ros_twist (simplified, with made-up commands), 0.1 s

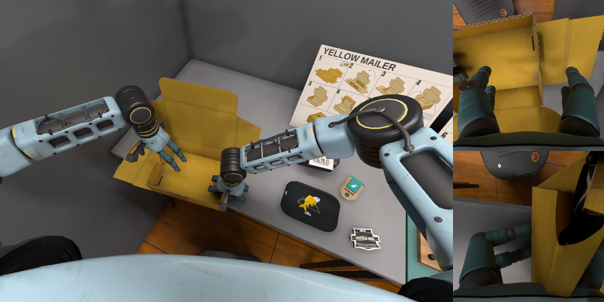R 352 19 794, 1 3 -100, 18 98 3, 6, tips 19 -3 107, 19 20 107, -19 20 107, -19 -2 106. L 412 238 913, 0 0 -100, 34 94 0, 112, tips 18 66 132, 19 -66 131, -19 -66 131, -19 67 131. Base. Head 6 59. Camera 117 6 1468, 51 5 -86, 10 -100 0

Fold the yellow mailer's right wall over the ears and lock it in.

right_twist: {linear: {x: 0.005, y: 0.002, z: -0.001}, angular: {x: 0.00, y: 0.00, z: 0.00}}
right_gripper: {position: 0.000}
right_thumb: {thumb_x: 0.000, thumb_y: 0.000, thumb_z: 0.000}
right_index: {index_x: 0.000, index_y: 0.000, index_z: 0.000}
right_middle: {middle_x: 0.000, middle_y: 0.000, middle_z: 0.000}
right_ring: {ring_x: 0.000, ring_y: 0.000, ring_z: 0.000}
left_twist: {linear: {x: 0.005, y: -0.001, z: -0.002}, angular: {x: 0.00, y: 0.00, z: 0.00}}
left_gripper: {position: 0.111}
left_thumb: {thumb_x: 0.000, thumb_y: 0.000, thumb_z: 0.000}
left_index: {index_x: 0.000, index_y: 0.000, index_z: 0.000}
left_middle: {middle_x: 0.000, middle_y: 0.000, middle_z: 0.000}
left_ring: {ring_x: 0.000, ring_y: 0.000, ring_z: 0.000}
cmd_vel: {linear: {x: 0.000, y: 0.000}, angular: {z: 0.00}}
head: {pan: 0.00, tilt: 0.00}
